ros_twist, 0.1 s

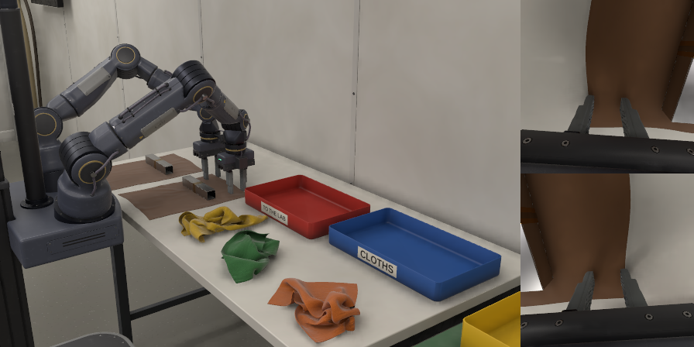R 556 -120 818, 0 0 -100, 100 0 0, 35. L 558 45 818, 0 0 -100, -100 0 0, 35. Base. Camera -380 -1702 1504, 51 79 -33, 84 -55 -2

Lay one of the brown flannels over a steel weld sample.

right_twist: {linear: {x: -0.004, y: 0.006, z: -0.015}, angular: {x: 0.00, y: 0.00, z: 0.00}}
right_gripper: {position: 0.035}
left_twist: {linear: {x: -0.001, y: -0.002, z: -0.012}, angular: {x: 0.00, y: 0.00, z: 0.00}}
left_gripper: {position: 0.035}
cmd_vel: {linear: {x: 0.000, y: 0.000}, angular: {z: 0.00}}
